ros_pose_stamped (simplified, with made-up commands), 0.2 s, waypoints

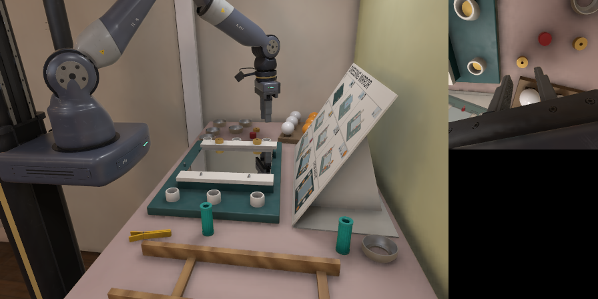R 503 331 90, 1 0 -100, -34 94 0, 37. Base. Camera 558 -658 375, -19 91 -37, 98 18 -5
pose: {position: {x: 0.5027, y: 0.3308, z: 0.0898}, orientation: {x: -0.172, y: 0.985, z: 0.001, w: 0.004}}
gripper: {position: 0.0368}
base: {forward: 0.0000, left: 0.0000, turn_left: 0.000}

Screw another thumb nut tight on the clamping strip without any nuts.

pose: {position: {x: 0.5039, y: 0.3304, z: 0.0800}, orientation: {x: -0.172, y: 0.985, z: 0.001, w: 0.004}}
